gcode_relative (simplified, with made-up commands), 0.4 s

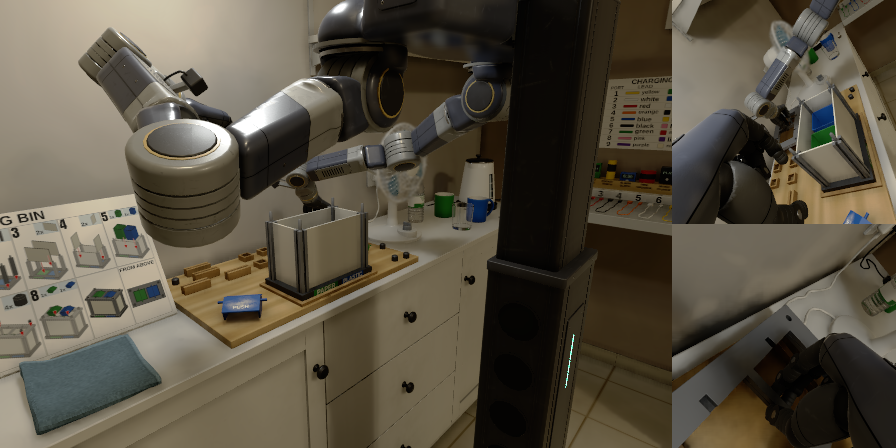R 643 -185 67, 0 0 -100, 34 -94 0, 4, tips 17 37 124, 22 58 125, 7 54 126, -13 51 122, -15 29 92. L 343 286 354, 9 -30 -95, -29 90 -31, 25, tips 15 -19 124, 15 -74 125, 6 -43 74, -10 -40 66, -21 -39 59. Base. Camera -317 658 449, 69 -67 -27, -70 -71 -2

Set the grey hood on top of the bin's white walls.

T1 G91 G1 X-0.1 Y-0.4 Z90.3 A0.0 B0.0 C0.0 S0.0
T2 G91 G1 X-0.3 Y-0.3 Z0.3 A0.0 B0.0 C0.0 S24.6
